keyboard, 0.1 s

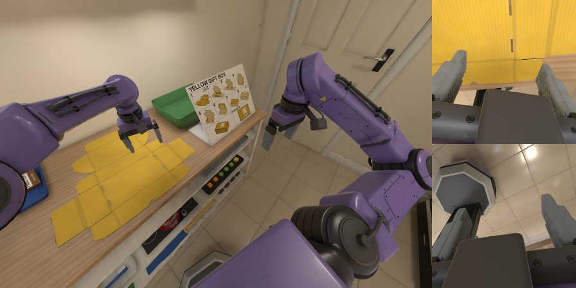R 206 339 341, 0 100 0, 87 0 50, 94. L -269 401 384, 0 100 0, 87 0 50, 94. Base. Head -30 46. Camera 547, 0 72 69, 100 0 0

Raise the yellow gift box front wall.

B 0 0 2.7
